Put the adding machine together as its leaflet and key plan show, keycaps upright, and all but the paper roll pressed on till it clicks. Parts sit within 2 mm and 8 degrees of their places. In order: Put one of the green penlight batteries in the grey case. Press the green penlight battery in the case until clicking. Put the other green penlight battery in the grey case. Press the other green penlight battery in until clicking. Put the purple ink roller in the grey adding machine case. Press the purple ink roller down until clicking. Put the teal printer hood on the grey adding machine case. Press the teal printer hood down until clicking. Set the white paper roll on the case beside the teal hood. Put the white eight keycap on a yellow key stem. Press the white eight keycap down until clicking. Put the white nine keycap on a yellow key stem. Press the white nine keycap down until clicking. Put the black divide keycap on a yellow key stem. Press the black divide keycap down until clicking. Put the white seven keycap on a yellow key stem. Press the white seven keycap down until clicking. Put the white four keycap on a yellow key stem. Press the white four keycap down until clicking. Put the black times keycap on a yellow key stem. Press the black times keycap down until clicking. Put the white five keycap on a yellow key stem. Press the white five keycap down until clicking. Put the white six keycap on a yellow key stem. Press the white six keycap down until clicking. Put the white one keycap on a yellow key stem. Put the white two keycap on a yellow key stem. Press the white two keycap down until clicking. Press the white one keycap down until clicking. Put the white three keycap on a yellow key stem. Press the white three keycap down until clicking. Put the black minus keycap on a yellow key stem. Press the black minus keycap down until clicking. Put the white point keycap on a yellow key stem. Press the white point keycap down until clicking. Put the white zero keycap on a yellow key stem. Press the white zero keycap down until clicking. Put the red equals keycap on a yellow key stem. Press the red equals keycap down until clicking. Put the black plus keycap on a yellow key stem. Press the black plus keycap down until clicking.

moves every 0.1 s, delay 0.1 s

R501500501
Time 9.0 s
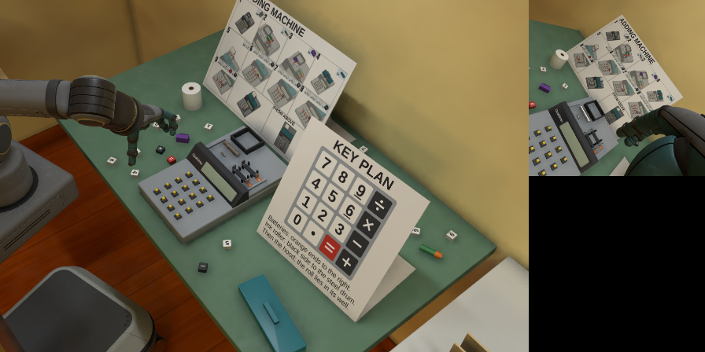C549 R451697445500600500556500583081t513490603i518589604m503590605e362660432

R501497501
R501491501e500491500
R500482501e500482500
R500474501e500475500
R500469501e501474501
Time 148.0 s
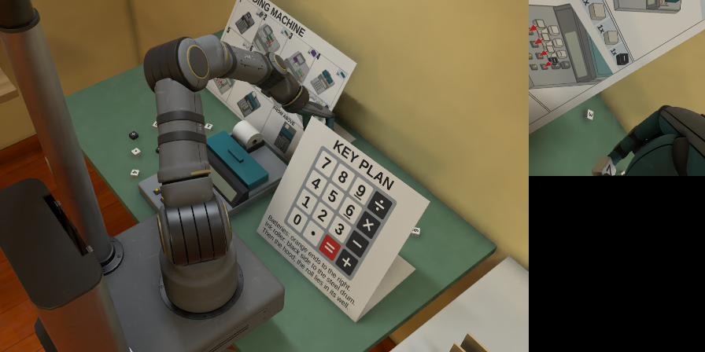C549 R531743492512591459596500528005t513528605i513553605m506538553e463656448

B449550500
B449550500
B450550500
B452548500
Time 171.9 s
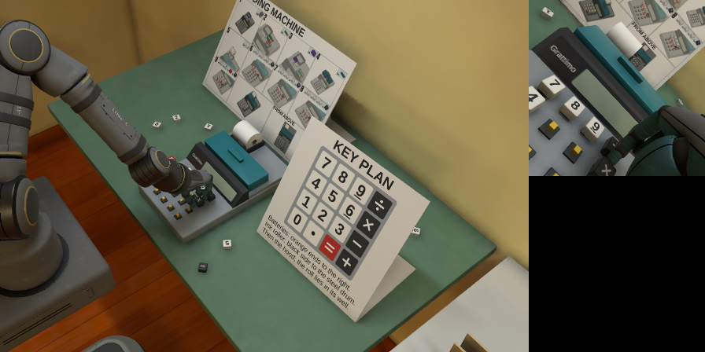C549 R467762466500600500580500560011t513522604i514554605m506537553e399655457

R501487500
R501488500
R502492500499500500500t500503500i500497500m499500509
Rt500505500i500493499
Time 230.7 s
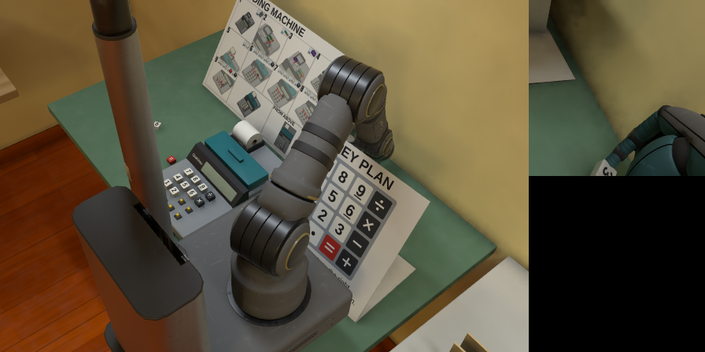C549 R570764497500600500552500585006t513525604i513551605m506537557e536653434

R486423504499495500500
R479424506499492500500m500500498
R472427508499488500500
R463438509500483501500
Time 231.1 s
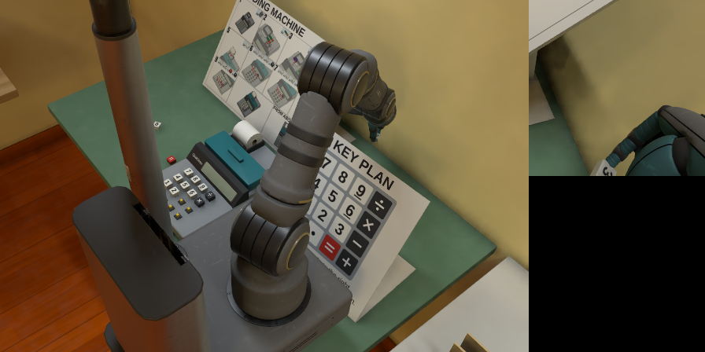C549 R566738499501600500548500588006t513525604i513551605m506537555e526639423

R458450509500480501500m500501498
R462468507500481501500
R472483505499485500500
R485494503499491500500
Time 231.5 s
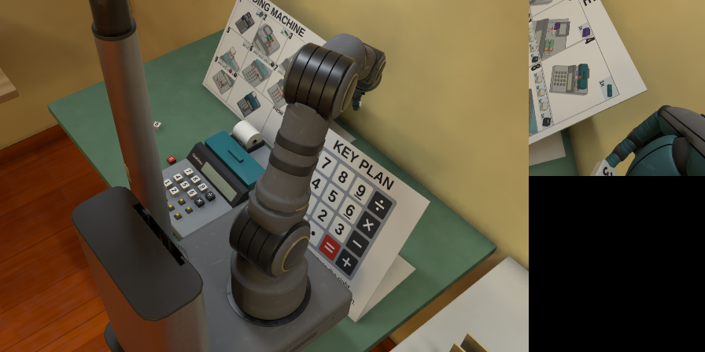C549 R552719502501600500527500596007t513525604i513551605m506538553e521633413

hold
hold
hold
R500500499501500501500
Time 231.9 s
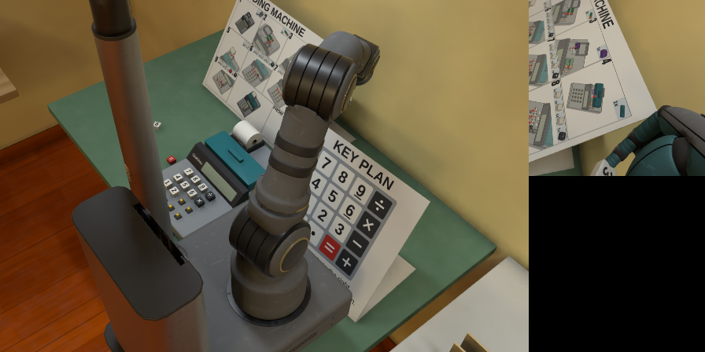C549 R548717503501600499520501598007t513525604i513551605m506538552e521633412

B495503500
B485508500
B474514500
B464520500
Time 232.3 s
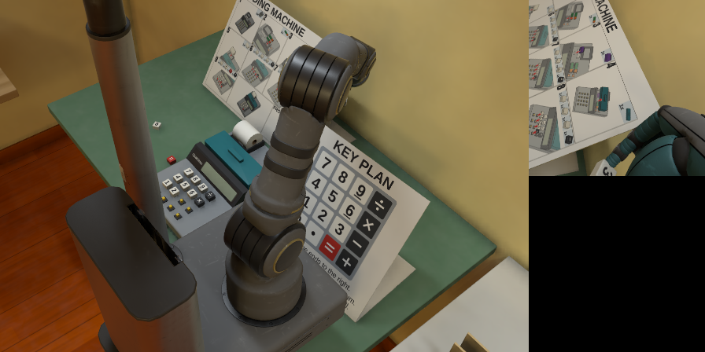C549 R544718502500600500520500598007t513525604i513551605m506538552e519633411

B455525500
B449529500
B445531500
B443532500
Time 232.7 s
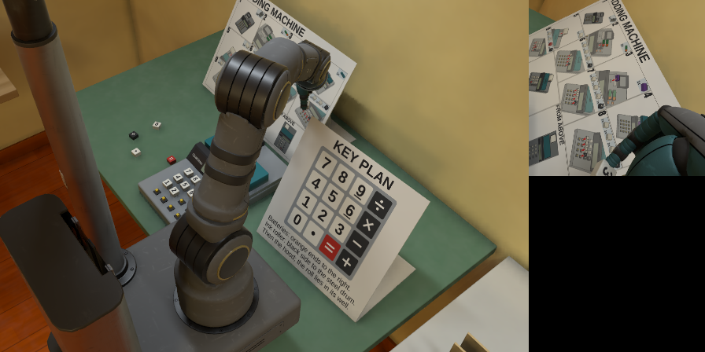C549 R521717498500600500520500598007t513525604i513551605m506538552e498633408

B442532500
B444530500
B449528500
B456525500
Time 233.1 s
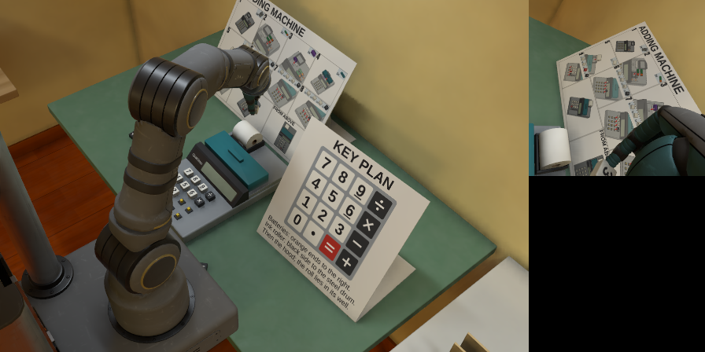C549 R494717494500600500520500598007t513525604i513551605m506538552e471633403

B464520500
B474514500
B485508500
hold
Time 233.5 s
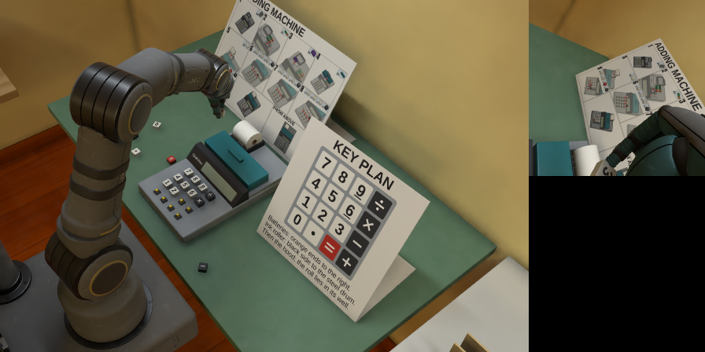C549 R478717491500600500520500598007t513525604i513551605m506538552e453633401

hold
R502500500
hold
hold
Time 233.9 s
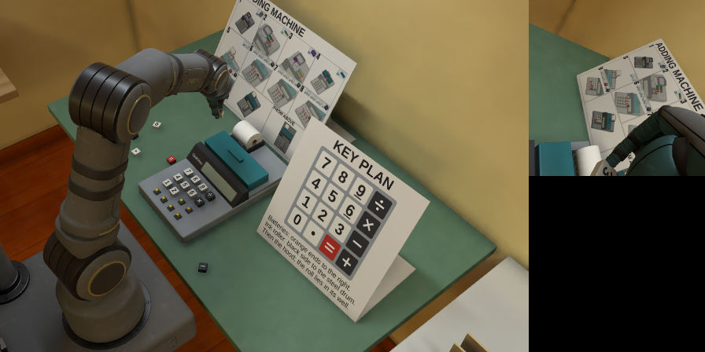C549 R478717491500600500520500598007t513525604i513551605m506538552e452633400

hold
R497508495500499500500
R491518489500496500500
R482536479500487500500
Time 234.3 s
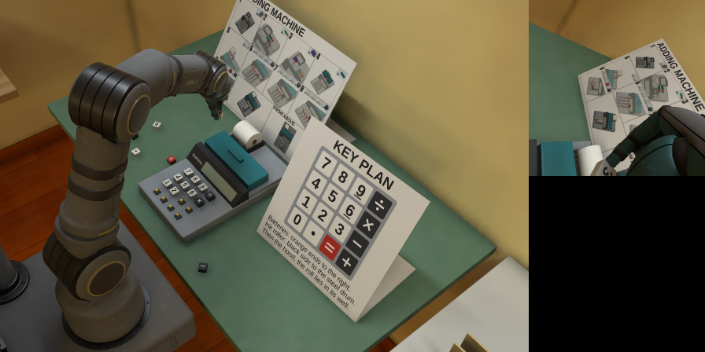C549 R477719490500600500519500598007t513525604i513551605m506538552e452633400

R474551470499475500500
R469560464499463500500
R467561463500455501500
R467558465501454501500t502510497
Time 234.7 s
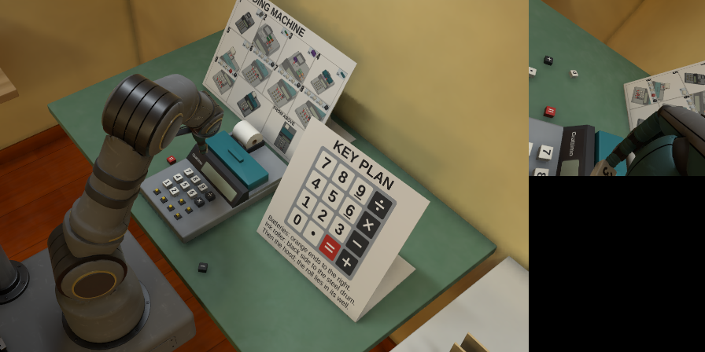C549 R468738480501600498486502599007t513525604i513551605m506538552e463636398

R470554468501458501500
R476543475501470501500
R484530482500481501500
R492516490
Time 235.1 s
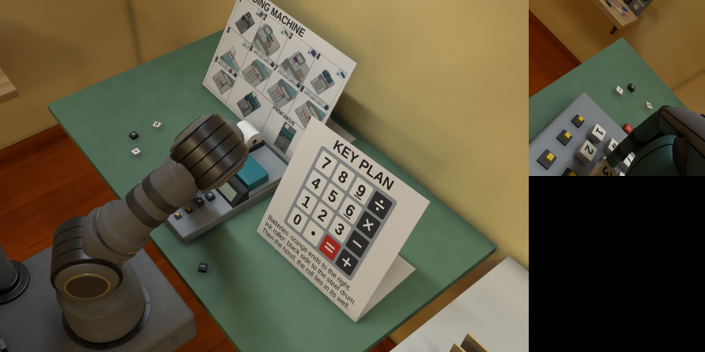C549 R458756469500600500443500582007t514525604i513551605m506538552e484651396

hold
R500501499500499500500
hold
hold
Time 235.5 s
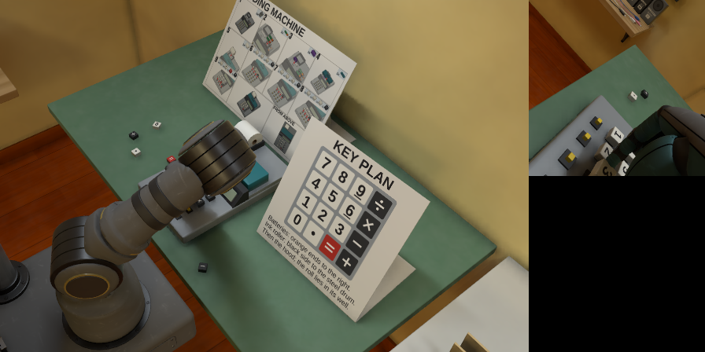C549 R456758468500600500438500579007t514525604i513551605m506538552e486654396

R501504500501499500500
R500507501503498500500
R500509501
R500507500
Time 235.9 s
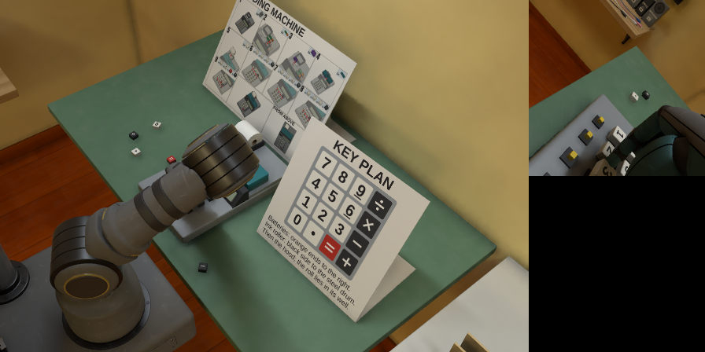C549 R456760468500600502437498578007t514525604i513551605m506538552e487656396

R501505500
R501503500
hold
R500501500
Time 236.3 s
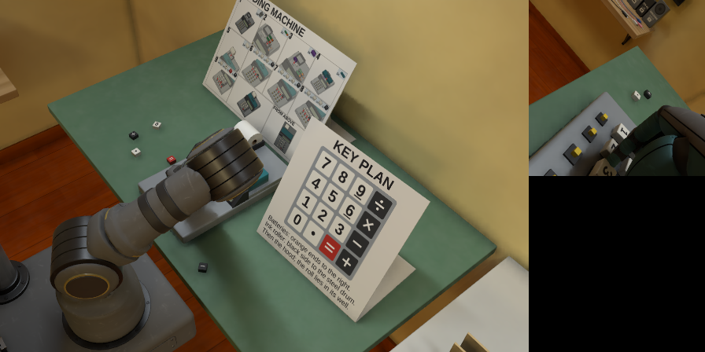C549 R456762468500600503437498578007t514525604i513551605m506538552e489658397

hold
hold
hold
Rt500507498i502492497
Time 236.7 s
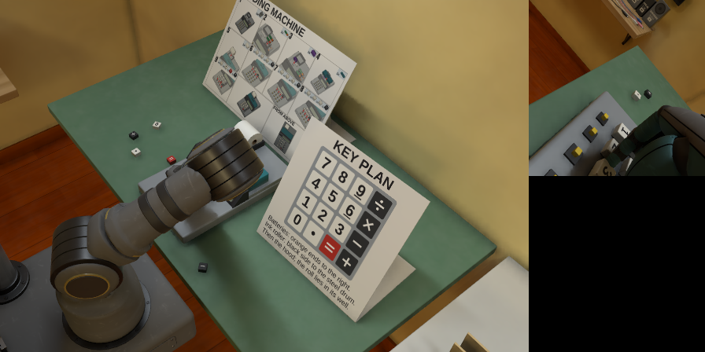C549 R456762468500600503437498578007t514525604i513551605m506538552e489658397

Rt500502499i501497499
Rt500499500i500501500
Rt500499500i499502500
Rt500499500i499502500
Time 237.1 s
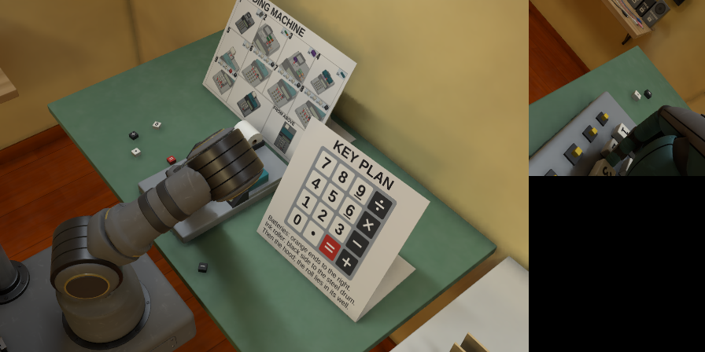C549 R456762468500600503437498578009t514524604i513552606m506538552e489658397

Rt500498500i499502500
Rt500497500i500503500
hold
Rt501500500i500503500
